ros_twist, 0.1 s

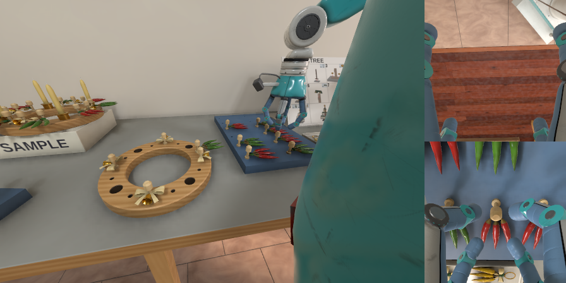R 207 -497 87, -1 0 -100, 5 -100 0, 40, tips 0 -26 123, 26 0 123, 0 27 123, -26 0 123. L 303 347 339, 0 0 -100, 0 -100 0, 126, tips 0 73 123, 73 0 123, 0 -73 123, -73 0 123. Base. Head -53 29. Camera 132 -72 236, 53 -70 -48, -80 -61 0

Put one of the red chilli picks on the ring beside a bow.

right_twist: {linear: {x: -0.001, y: -0.002, z: -0.053}, angular: {x: 0.00, y: 0.00, z: 0.00}}
right_gripper: {position: 0.034}
right_thumb: {thumb_x: 0.000, thumb_y: 0.041, thumb_z: 0.000}
right_index: {index_x: -0.048, index_y: 0.000, index_z: 0.000}
right_middle: {middle_x: 0.000, middle_y: -0.051, middle_z: 0.001}
right_ring: {ring_x: 0.036, ring_y: 0.000, ring_z: 0.001}
left_twist: {linear: {x: 0.000, y: 0.000, z: 0.000}, angular: {x: 0.00, y: 0.00, z: 0.00}}
left_gripper: {position: 0.126}
left_thumb: {thumb_x: 0.000, thumb_y: 0.000, thumb_z: 0.000}
left_index: {index_x: 0.000, index_y: 0.000, index_z: 0.000}
left_middle: {middle_x: 0.000, middle_y: 0.000, middle_z: 0.000}
left_ring: {ring_x: 0.000, ring_y: 0.000, ring_z: 0.000}
cmd_vel: {linear: {x: 0.000, y: 0.000}, angular: {z: 0.00}}
head: {pan: 0.00, tilt: 0.00}
